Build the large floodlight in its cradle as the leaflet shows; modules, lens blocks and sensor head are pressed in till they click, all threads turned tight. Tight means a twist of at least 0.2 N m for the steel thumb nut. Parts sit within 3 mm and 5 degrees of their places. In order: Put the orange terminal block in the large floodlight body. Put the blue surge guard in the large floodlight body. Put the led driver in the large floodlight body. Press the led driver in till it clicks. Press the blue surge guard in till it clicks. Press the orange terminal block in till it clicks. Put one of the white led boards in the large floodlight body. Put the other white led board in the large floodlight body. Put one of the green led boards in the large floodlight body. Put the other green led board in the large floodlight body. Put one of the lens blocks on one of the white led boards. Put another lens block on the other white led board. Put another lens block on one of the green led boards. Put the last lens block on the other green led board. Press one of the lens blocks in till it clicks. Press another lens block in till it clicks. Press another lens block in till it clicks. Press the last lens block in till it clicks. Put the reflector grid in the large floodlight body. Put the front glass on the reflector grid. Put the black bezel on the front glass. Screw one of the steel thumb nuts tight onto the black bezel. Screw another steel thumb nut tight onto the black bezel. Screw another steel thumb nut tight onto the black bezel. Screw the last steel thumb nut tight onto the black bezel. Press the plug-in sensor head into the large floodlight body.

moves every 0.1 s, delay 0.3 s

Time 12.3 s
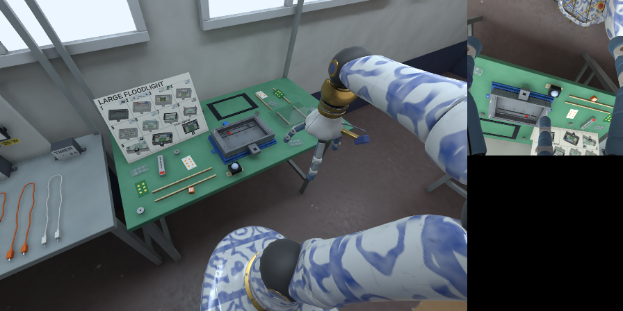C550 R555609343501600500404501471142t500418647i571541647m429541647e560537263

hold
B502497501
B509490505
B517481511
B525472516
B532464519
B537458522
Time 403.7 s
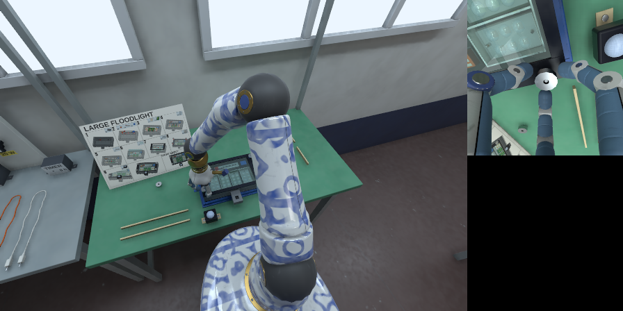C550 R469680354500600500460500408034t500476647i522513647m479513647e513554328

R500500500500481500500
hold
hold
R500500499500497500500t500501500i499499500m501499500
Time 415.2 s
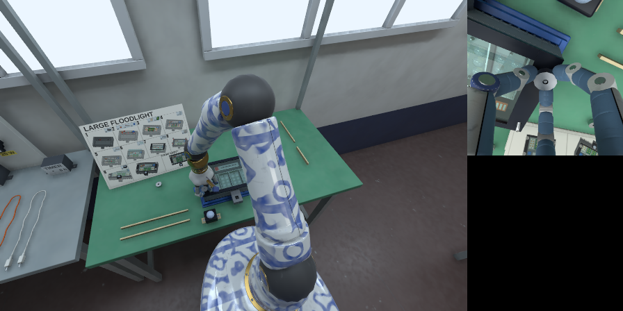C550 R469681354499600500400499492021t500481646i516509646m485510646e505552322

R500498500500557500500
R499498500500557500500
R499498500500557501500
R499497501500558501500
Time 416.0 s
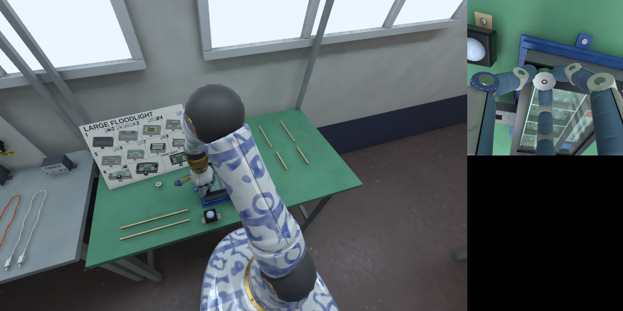C550 R469681354500600499511501599021t500480646i515509646m484509646e491551313

R499497501501557501500
R499497501501558501500
R498497501500558500500
R498497501500557500500
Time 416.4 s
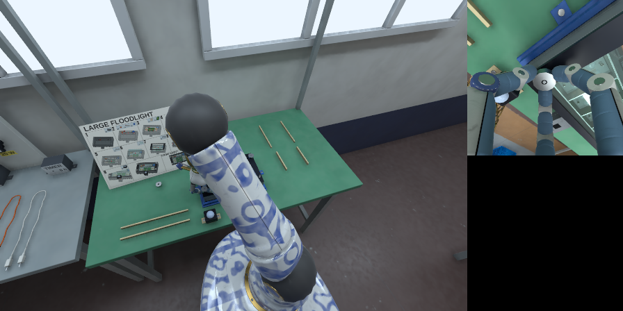C550 R469681354500600499583501556021t500481646i515509646m484510646e485552309

R499497501500558501500
R499497501500557501500
R499498501500557501500
R499498501500542500500
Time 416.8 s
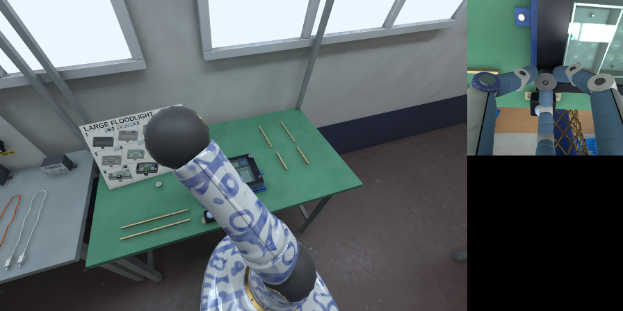C550 R469681354500600499596500472021t500482646i515510646m484511647e477555304

R500498501500519500500
hold
hold
R500500500500500500500i485491493m513491493
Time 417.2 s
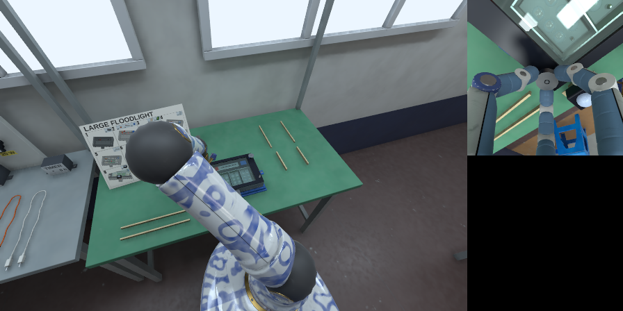C550 R469681354500600500548500412021t500483646i517511646m485511646e471558299

hold
hold
hold
R500498500500522500500t500506497i488493494m510493494
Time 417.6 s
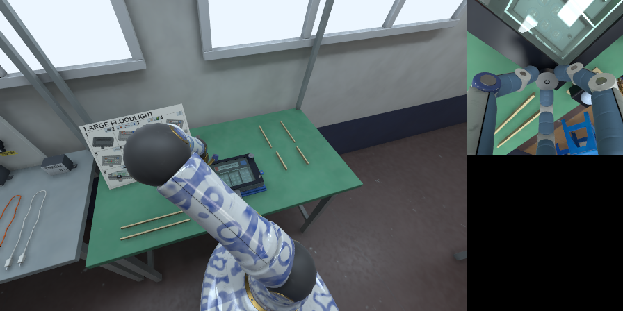C550 R469681354499600500543500410021t500483646i517511646m485511646e471558299

R499497500500538500500t500502499i495497498m504497498e484511487
R499498501500507500500t500499500i500501500m499500500e489507492
R500498500500465499500t500499500i500501500m498501500
R502500500500445499500t500497500i500500499
